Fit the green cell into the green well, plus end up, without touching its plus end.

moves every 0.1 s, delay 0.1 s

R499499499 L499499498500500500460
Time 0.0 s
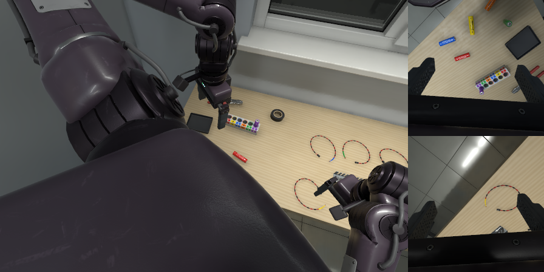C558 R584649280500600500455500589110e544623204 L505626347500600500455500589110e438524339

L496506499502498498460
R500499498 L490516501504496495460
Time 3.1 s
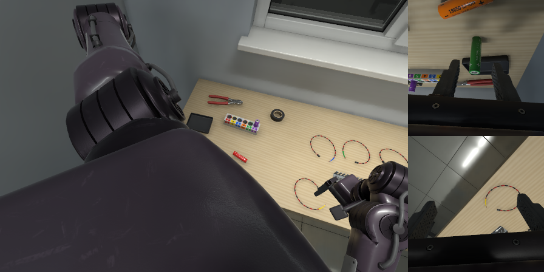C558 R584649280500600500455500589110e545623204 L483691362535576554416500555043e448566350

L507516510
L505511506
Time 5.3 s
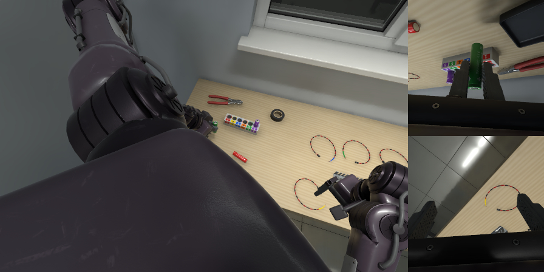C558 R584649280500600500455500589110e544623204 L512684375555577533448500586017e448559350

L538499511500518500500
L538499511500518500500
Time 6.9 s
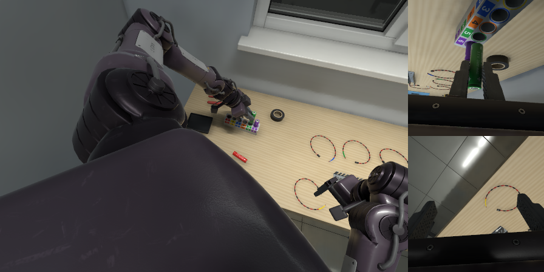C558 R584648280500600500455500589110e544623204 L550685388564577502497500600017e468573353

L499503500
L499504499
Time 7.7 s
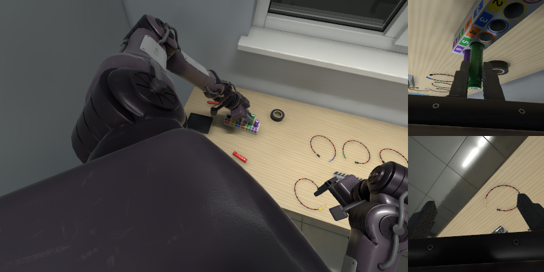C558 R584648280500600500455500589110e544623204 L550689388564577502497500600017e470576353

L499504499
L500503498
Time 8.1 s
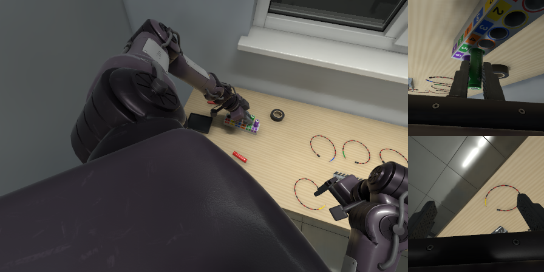C558 R584648280500600500455500589110e544623204 L550692388564577502497500600017e471578352

L500504498
L500505498
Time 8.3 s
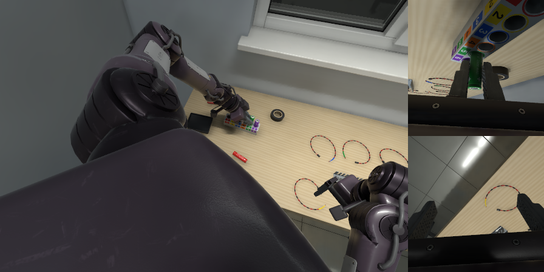C558 R584648280500600500455500589110e544623204 L550693388564577502497500600017e472579352

L499504499
L499504499
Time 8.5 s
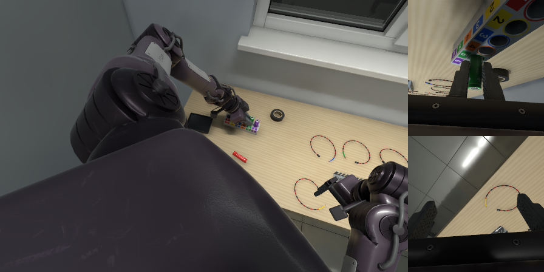C558 R584648280500600500455500589110e544623204 L550694388564577502497500600017e472580352

L500504499501500500500
L500502498
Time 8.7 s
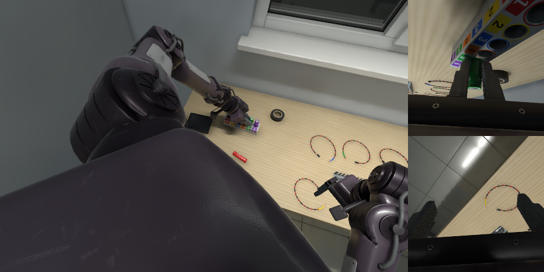C558 R584648280500600500455500589110e544623204 L550696388564577502497500600017e473581351

hold
hold
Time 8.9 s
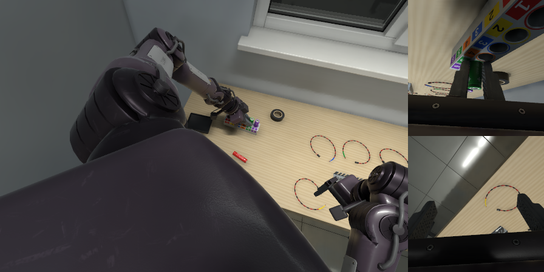C558 R584648280500600500455500589110e544623204 L550696388564577502497500600017e473581351

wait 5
L499499499500500500513
hold
hold
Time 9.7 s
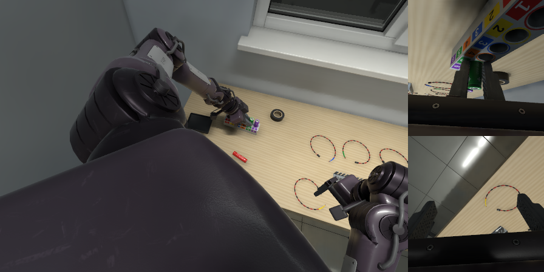C558 R584648280500600500455500589110e544623204 L550696388564576502497500600017e473581351

hold
hold
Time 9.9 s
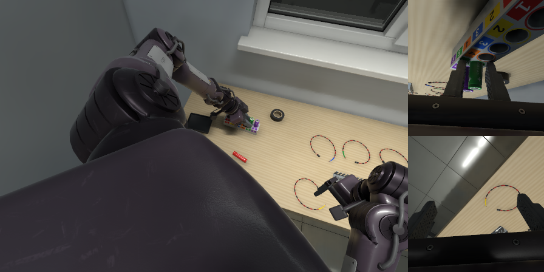C558 R584648280500600500455500589110e544623204 L550696388564577502497500600030e473581351

hold
L497495499
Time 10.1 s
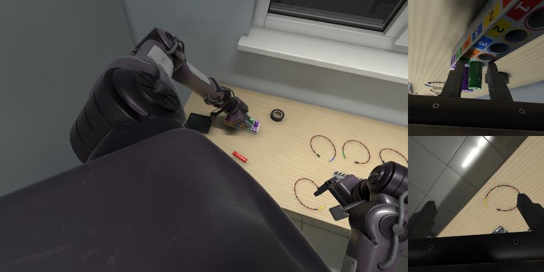C558 R584648280500600500455500589110e544623204 L550696388564577502497500600030e473581351

L492488499
L486481498
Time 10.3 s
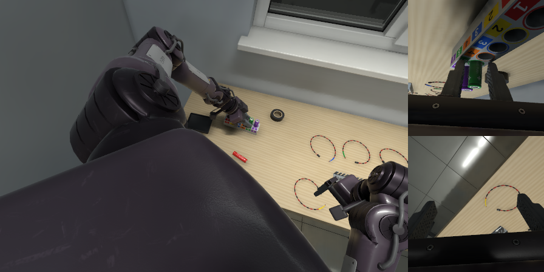C558 R584649280500600500455500589110e544623204 L549695388564577502497500600030e472581351

L481474498
L481468498
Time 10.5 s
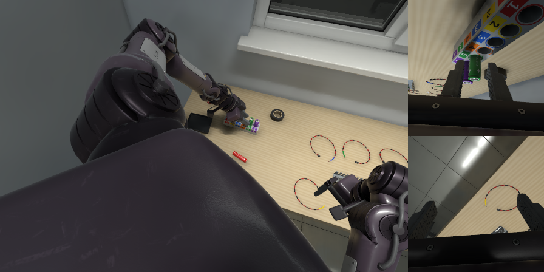C558 R583648280500600500455500589110e544623204 L545691388564577502497500600030e469577352

L485463498
L489463498
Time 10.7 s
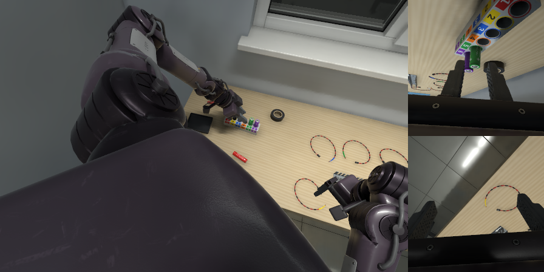C558 R584648280500600500455500589110e544623204 L542684388564577502497500600030e463571353

L493466498
L495471498
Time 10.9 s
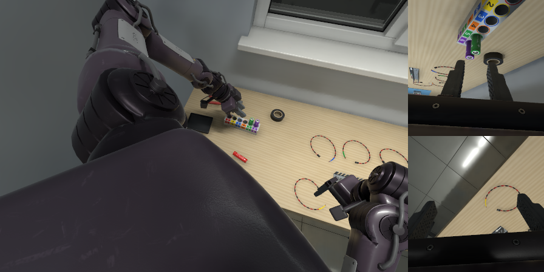C558 R584648280500600500455500589110e544623204 L540676388564577502497500600030e458565353

L496476499
L496483499
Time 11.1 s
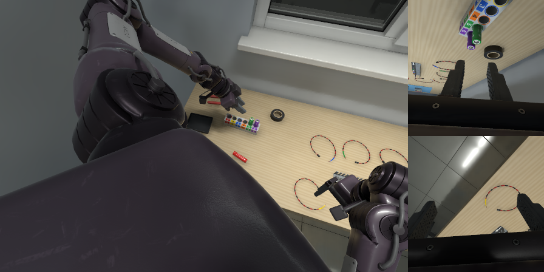C558 R584648280500600500455500589110e544623204 L539670388564577502497500600030e454561352

hold
hold
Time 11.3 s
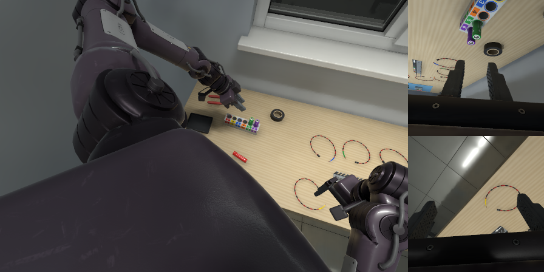C558 R584648280500600500455500589110e544623204 L538667388564577502497500600030e451559352

hold
hold
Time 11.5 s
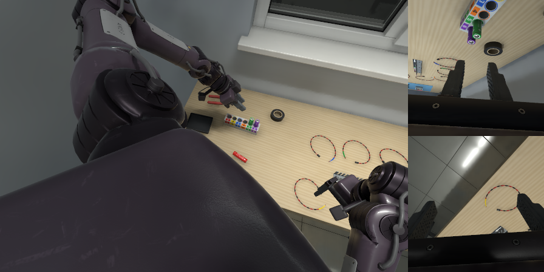C558 R584648280500600500455500589110e544623204 L538667388564577502497500600030e451558352

hold
hold
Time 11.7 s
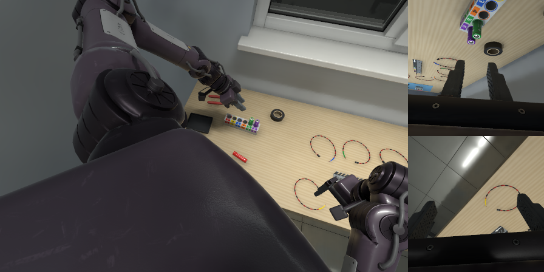C558 R584648280500600500455500589110e544623204 L538667388564577502497500600030e451559351

hold
hold
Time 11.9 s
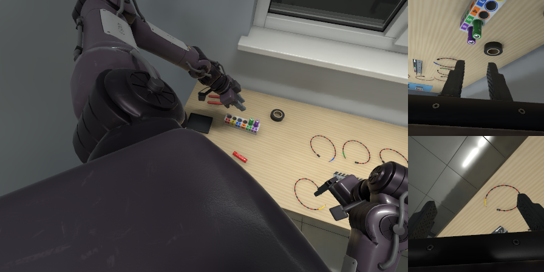C558 R584648280500600500455500589110e544623204 L538667388564577502497500600030e451559352

hold
hold
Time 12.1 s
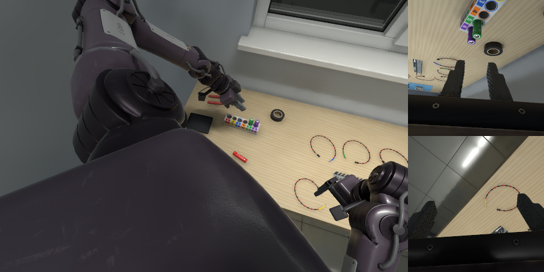C558 R584648280500600500455500589110e544623204 L538667388564577502497500600030e451559352

done
